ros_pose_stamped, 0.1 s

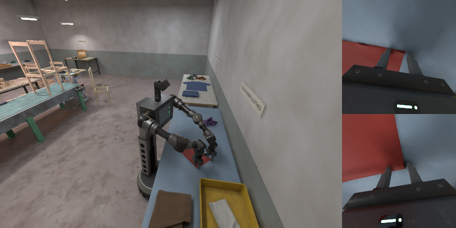R 550 -85 15, 0 0 -100, 89 -45 0, 44. L 635 83 16, 0 0 -100, 89 -45 0, 45. Base. Camera 768 -1068 1180, -41 76 -50, 88 48 2
right_pose: {position: {x: 0.5500, y: -0.0847, z: 0.0146}, orientation: {x: -0.852, y: -0.523, z: -0.001, w: 0.001}}
right_gripper: {position: 0.0439}
left_pose: {position: {x: 0.6345, y: 0.0826, z: 0.0155}, orientation: {x: 0.852, y: 0.524, z: 0.002, w: 0.000}}
left_gripper: {position: 0.0450}
base: {forward: 0.0000, left: 0.0000, turn_left: 0.000}

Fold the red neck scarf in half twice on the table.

right_pose: {position: {x: 0.5501, y: -0.0847, z: 0.0114}, orientation: {x: -0.852, y: -0.523, z: -0.001, w: 0.001}}
left_pose: {position: {x: 0.6347, y: 0.0826, z: 0.0123}, orientation: {x: 0.852, y: 0.524, z: 0.002, w: 0.000}}
